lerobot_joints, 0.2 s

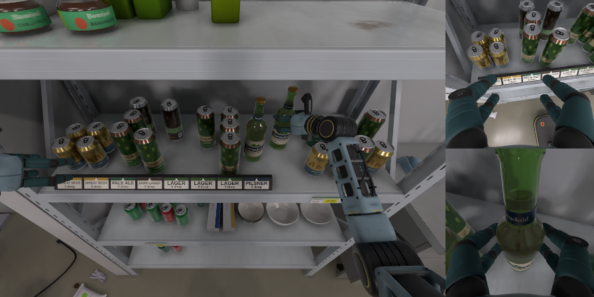R joints 32 17 -7 85 35 -55 74, 704 -225 131, 82 30 -48, 34 -94 0, 57, tips 19 -36 131, 19 38 131, -19 38 131, -19 -36 131. L joints -6 36 43 137 60 -99 88, 419 397 209, 70 -11 -71, -15 -99 0, 71, tips 19 43 131, 19 -44 131, -19 -43 131, -19 44 131. Torso joints 934. Base. Head 0 45. Camera 135 1 556, 70 0 -71, 0 -100 0
{"right_j1.pos": 31.8, "right_j2.pos": 16.8, "right_j3.pos": -7.0, "right_j4.pos": 85.2, "right_j5.pos": 35.0, "right_j6.pos": -55.2, "right_j7.pos": 74.2, "right_grip.pos": 51, "right_thumb_x.pos": 19.0, "right_thumb_y.pos": -35.7, "right_thumb_z.pos": 130.7, "right_index_x.pos": 18.6, "right_index_y.pos": 37.8, "right_index_z.pos": 131.0, "right_middle_x.pos": -18.6, "right_middle_y.pos": 37.6, "right_middle_z.pos": 130.8, "right_ring_x.pos": -18.6, "right_ring_y.pos": -36.2, "right_ring_z.pos": 131.1, "left_j1.pos": -6.1, "left_j2.pos": 35.9, "left_j3.pos": 42.9, "left_j4.pos": 136.8, "left_j5.pos": 60.1, "left_j6.pos": -98.8, "left_j7.pos": 88.1, "left_grip.pos": 63, "left_thumb_x.pos": 18.8, "left_thumb_y.pos": 43.3, "left_thumb_z.pos": 130.7, "left_index_x.pos": 18.6, "left_index_y.pos": -43.7, "left_index_z.pos": 131.2, "left_middle_x.pos": -18.6, "left_middle_y.pos": -43.3, "left_middle_z.pos": 131.1, "left_ring_x.pos": -18.6, "left_ring_y.pos": 43.6, "left_ring_z.pos": 131.2, "t1.pos": 933.8, "forward.pos": 0.0, "left.pos": 0.0, "turn_left.pos": 0.0, "pan.pos": 0.0, "tilt.pos": 45.1}

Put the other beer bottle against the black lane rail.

{"right_j1.pos": 32.6, "right_j2.pos": 16.9, "right_j3.pos": -7.0, "right_j4.pos": 86.1, "right_j5.pos": 34.7, "right_j6.pos": -57.0, "right_j7.pos": 75.1, "right_grip.pos": 38, "right_thumb_x.pos": 19.0, "right_thumb_y.pos": -10.7, "right_thumb_z.pos": 123.7, "right_index_x.pos": 18.6, "right_index_y.pos": -1.2, "right_index_z.pos": 119.0, "right_middle_x.pos": -18.6, "right_middle_y.pos": -1.3, "right_middle_z.pos": 118.7, "right_ring_x.pos": -18.6, "right_ring_y.pos": 0.8, "right_ring_z.pos": 119.1, "left_j1.pos": -6.3, "left_j2.pos": 35.7, "left_j3.pos": 43.3, "left_j4.pos": 137.0, "left_j5.pos": 60.3, "left_j6.pos": -99.0, "left_j7.pos": 87.9, "left_grip.pos": 63, "left_thumb_x.pos": 18.8, "left_thumb_y.pos": 43.1, "left_thumb_z.pos": 130.7, "left_index_x.pos": 18.6, "left_index_y.pos": -43.4, "left_index_z.pos": 131.2, "left_middle_x.pos": -18.6, "left_middle_y.pos": -43.9, "left_middle_z.pos": 131.3, "left_ring_x.pos": -18.6, "left_ring_y.pos": 43.3, "left_ring_z.pos": 131.2, "t1.pos": 934.1, "forward.pos": 0.0, "left.pos": -0.1, "turn_left.pos": 0.0, "pan.pos": 0.0, "tilt.pos": 45.0}
